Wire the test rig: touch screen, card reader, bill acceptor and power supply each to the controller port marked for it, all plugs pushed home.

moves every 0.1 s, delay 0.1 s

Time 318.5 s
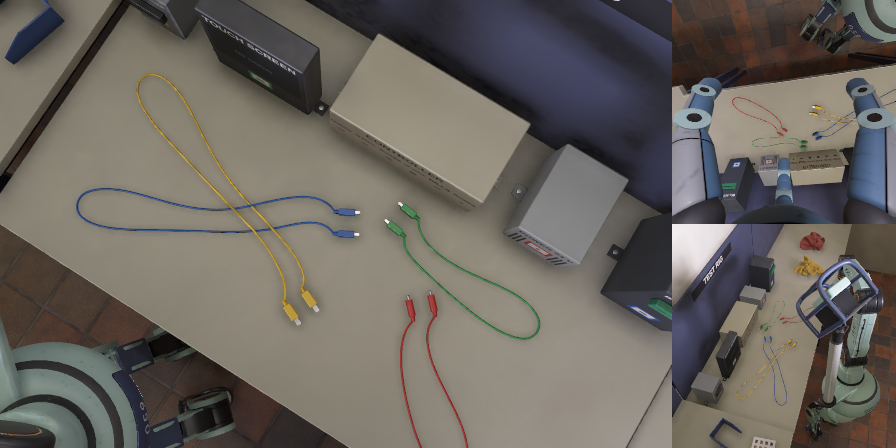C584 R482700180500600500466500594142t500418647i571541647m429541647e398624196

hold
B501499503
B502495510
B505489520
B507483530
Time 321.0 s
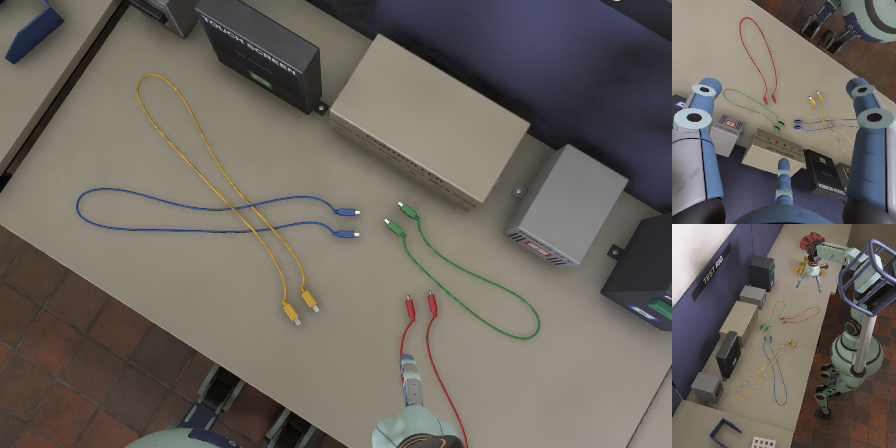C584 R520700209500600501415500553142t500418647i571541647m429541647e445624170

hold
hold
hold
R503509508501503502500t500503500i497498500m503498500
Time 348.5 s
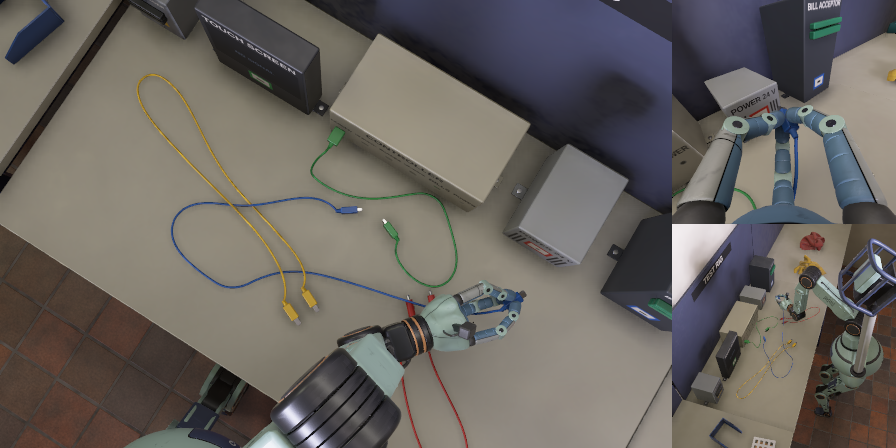C584 R576765245592515537524553419005t500492645i511504646m489504646e507671213

R553504475482487489500
R553508475482488489500
R552513475483488490500
R551517476484489491500
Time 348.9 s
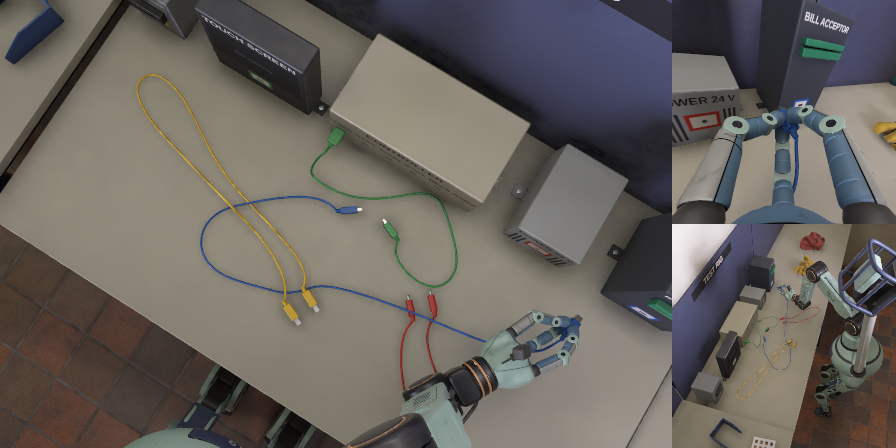C584 R599768235586512550546524414004t500492645i511504646m489503646e522679197

R548520480486491492500
R545523485488492493500
R535521495492494495500
R524517505495497497500
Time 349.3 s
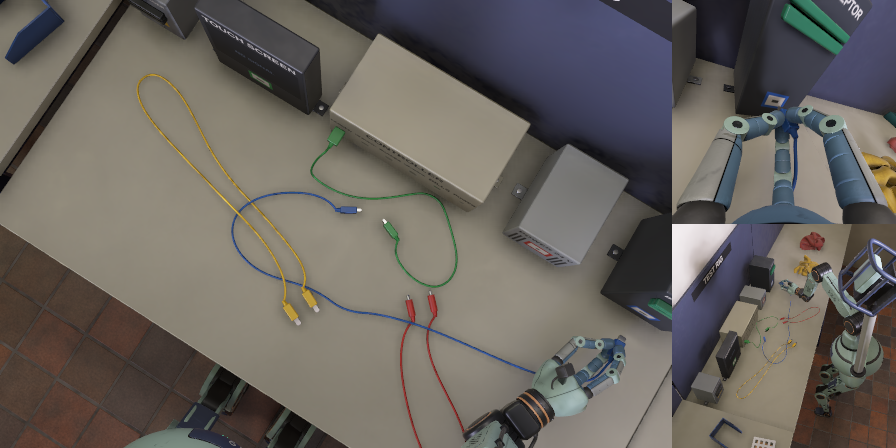C584 R619776228580512558559501419004t500492645i511504646m489503646e530693187

R513510507
R505504504499500500500
hold
R501500501
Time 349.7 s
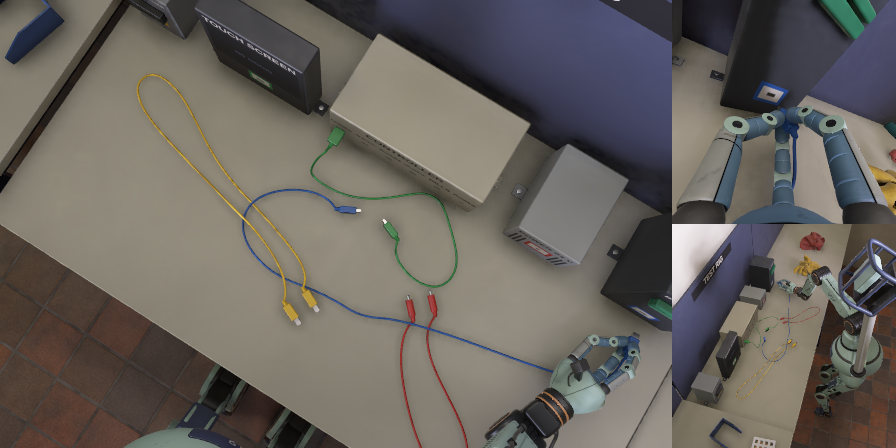C584 R624780230579513559560497420004t500492645i511504646m489503646e531697187

hold
hold
hold
R502504508501502499500
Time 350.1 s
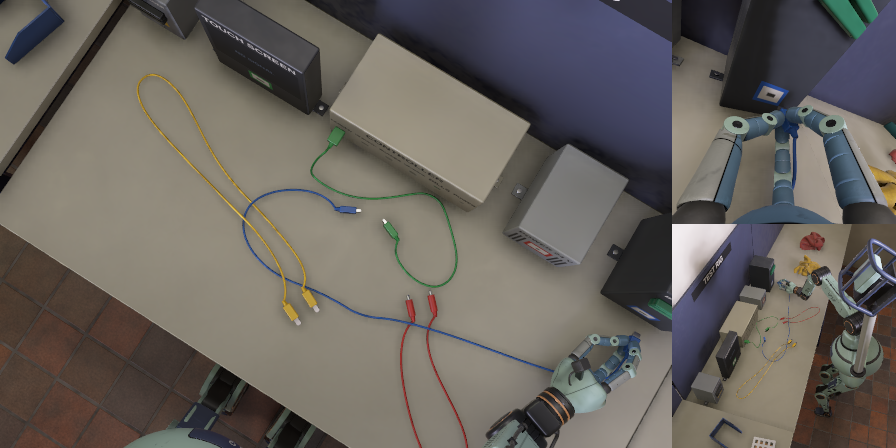C584 R624780230580513559560497420004t500492645i511504646m489503646e531697187

R505507516501503499500
R507507519501503500500
R508504516501503500500
R506502511
